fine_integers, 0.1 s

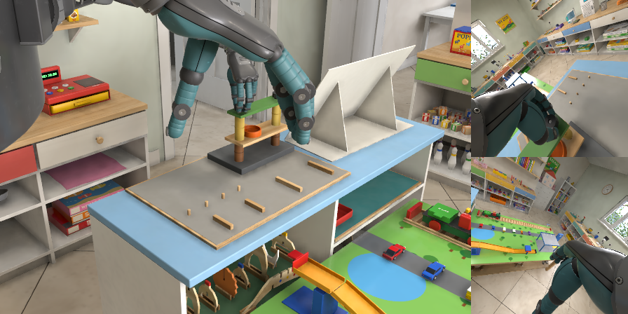R 388 -361 485, 0 0 -100, 100 0 0, 96, tips 15 -12 123, 21 106 124, 4 106 125, -13 107 122. L 460 469 191, 0 1 -100, -30 95 1, 22, tips 15 -28 124, 23 -65 125, 6 -65 125, -10 -43 56. Base. Camera 351 -829 682, 7 89 -44, 100 -7 1
38756,-36114,48486,-22200,-22221,1,9600,1495,-1203,12307,2111,10565,12424,395,10633,12532,-1254,10668,12163,45984,46925,19087,4802,-31046,-128,2195,1542,-2780,12393,2325,-6453,12484,590,-6497,12531,-1002,-4302,5567,0,0,0

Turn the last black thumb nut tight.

38758,-36122,48497,-22197,-22220,-4,9600,1492,-1200,12307,2112,10562,12425,393,10631,12533,-1256,10666,12164,46070,46864,19064,-2623,-31251,-141,686,1434,-3928,12100,2257,-5975,12377,585,-5803,12329,-1000,-4288,5591,1,-3,-1
